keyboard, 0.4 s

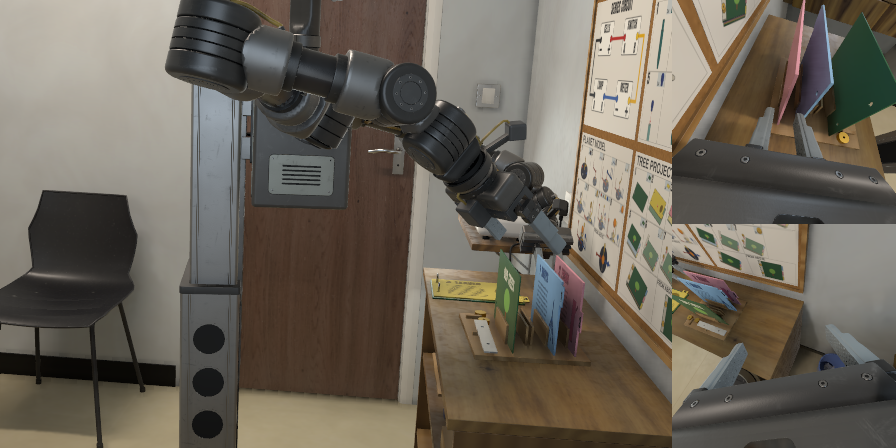R 278 229 1054, 68 66 31, 47 -6 -88, 110. L 497 434 1635, -3 57 -82, -100 0 4, 28. Base. Camera 544, 1 21 98, 100 -5 0

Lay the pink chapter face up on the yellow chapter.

L> f15 s20
